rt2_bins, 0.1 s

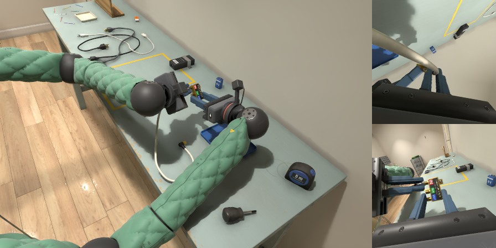R 919 34 123, -30 93 -19, 95 29 -10, 37. L 880 56 149, 74 54 -41, -14 72 68, 11. Camera 602 -549 631, 31 66 -69, 92 -39 4

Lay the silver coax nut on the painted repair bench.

0 128 128 128 128 128 128 255 128 128 128 105 121 130 236
